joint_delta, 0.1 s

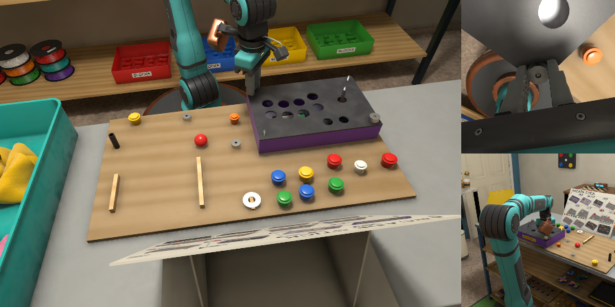R joints -3 -17 122 0 76 149, 467 30 86, 0 0 -100, 56 -83 0, 24. Camera 1073 -308 610, -61 25 -75, 45 89 -6

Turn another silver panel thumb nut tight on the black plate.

R501499500499501604489
